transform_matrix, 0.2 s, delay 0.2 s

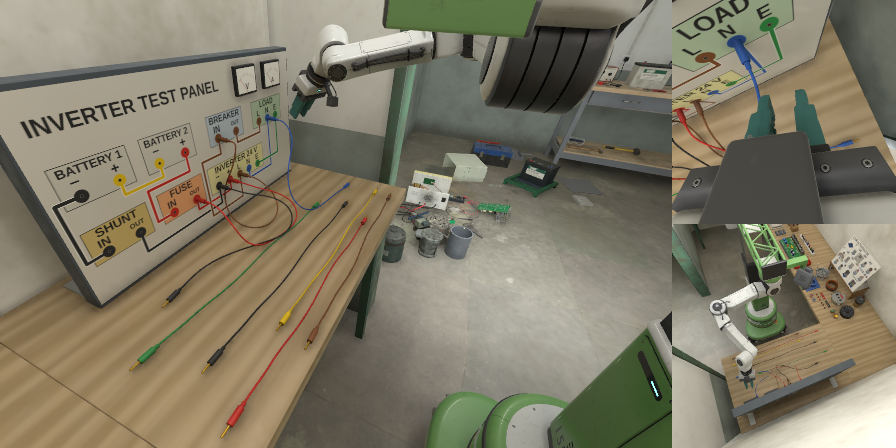R 868 -352 264, 56 -15 -82, -26 -97 0, 24. Base. Camera 388 475 518, 31 -76 -57, -91 -41 5
matrix: 0.787 -0.262 0.558 0.868 -0.215 -0.965 -0.150 -0.352 0.578 -0.002 -0.816 0.264; gripper: 0.024
base: 0.000 0.000 0.000

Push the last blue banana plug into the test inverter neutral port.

matrix: 0.681 -0.549 0.485 0.818 -0.449 -0.836 -0.315 -0.377 0.578 -0.003 -0.816 0.208
